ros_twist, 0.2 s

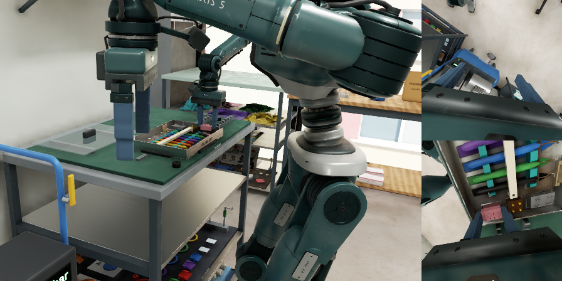R 271 -321 894, 0 1 -100, 92 -39 -1, 41. L 360 478 1089, 0 0 -100, 0 100 0, 110. Base. Camera 255 996 1251, 0 -95 -30, -100 -2 4

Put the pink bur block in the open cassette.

right_twist: {linear: {x: 0.001, y: 0.002, z: -0.027}, angular: {x: 0.00, y: 0.00, z: 0.00}}
right_gripper: {position: 0.031}
left_twist: {linear: {x: 0.000, y: 0.000, z: 0.000}, angular: {x: 0.00, y: 0.00, z: 0.00}}
left_gripper: {position: 0.110}
cmd_vel: {linear: {x: 0.000, y: 0.000}, angular: {z: 0.00}}
